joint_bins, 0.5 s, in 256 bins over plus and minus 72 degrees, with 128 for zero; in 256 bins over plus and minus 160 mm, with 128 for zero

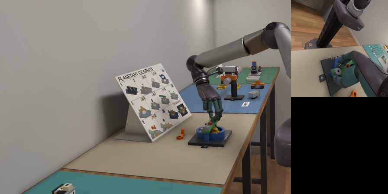R joints 57 67 59 68 -33 103 -143, 471 -221 74, 0 0 -100, -78 63 0, 28, tips 15 25 124, 24 69 125, 7 68 125, -10 40 66, -21 39 59. Torso joints 683. Camera -91 1127 467, 54 -82 -20, -84 -53 -8

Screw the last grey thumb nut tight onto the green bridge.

128 128 128 128 128 128 128 50 129 131 128 128 122 128 128 124 128 128 128 128 128 128 128 128
